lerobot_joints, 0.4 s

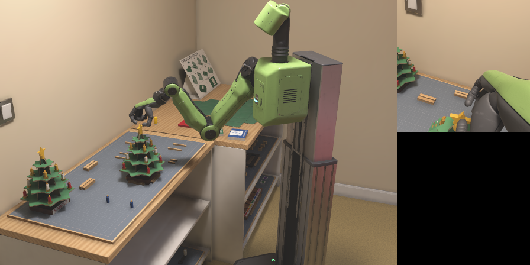R joints 28 16 121 -106 49, 565 -254 258, 29 20 -94, 71 -70 7, 14, tips 17 26 106, 17 67 107, 6 43 74, -10 40 66. Torso joints 735. Base. Camera 821 1500 949, -26 -89 -38, -96 29 -1
{"j1.pos": 28.2, "j2.pos": 15.8, "j3.pos": 120.6, "j4.pos": -106.1, "j5.pos": 48.6, "grip.pos": 15, "thumb_x.pos": 17.1, "thumb_y.pos": 26.4, "thumb_z.pos": 106.2, "index_x.pos": 17.3, "index_y.pos": 67.5, "index_z.pos": 107.4, "middle_x.pos": 6.5, "middle_y.pos": 43.4, "middle_z.pos": 74.3, "ring_x.pos": -9.8, "ring_y.pos": 40.2, "ring_z.pos": 65.8, "t1.pos": 735.2, "forward.pos": 0.0, "left.pos": 0.0, "turn_left.pos": 0.0}

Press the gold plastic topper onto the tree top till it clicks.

{"j1.pos": 34.4, "j2.pos": 16.9, "j3.pos": 124.4, "j4.pos": -112.5, "j5.pos": 47.1, "grip.pos": 25, "thumb_x.pos": 16.1, "thumb_y.pos": 19.4, "thumb_z.pos": 106.2, "index_x.pos": 16.3, "index_y.pos": 74.5, "index_z.pos": 107.4, "middle_x.pos": 6.5, "middle_y.pos": 43.5, "middle_z.pos": 74.5, "ring_x.pos": -10.0, "ring_y.pos": 40.0, "ring_z.pos": 65.2, "t1.pos": 735.1, "forward.pos": 0.0, "left.pos": 0.0, "turn_left.pos": 0.0}
